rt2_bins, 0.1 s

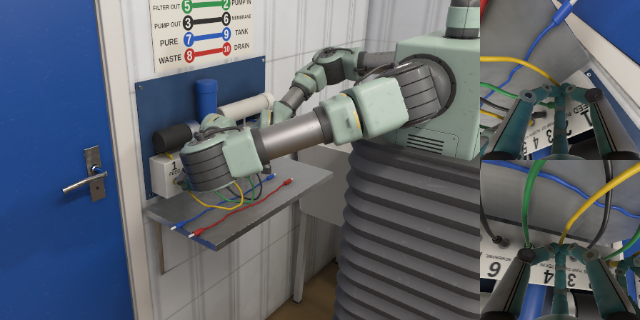R 595 98 90, 70 5 -72, 15 97 21, 0, tips 0 -9 147, 6 4 146, -5 4 145. L 597 241 87, 57 -6 -82, 23 97 9, 0, tips 0 9 147, 3 -5 144, -7 -4 145. Base. Camera -230 987 628, 60 -70 -39, -76 -65 -1

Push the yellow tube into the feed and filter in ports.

0 129 128 128 128 128 128 225 128 128 128 128 128 128 128 128 128 129 128 128 127 127 128 232 128 128 128 128 128 128 128 128 128 128 128 128
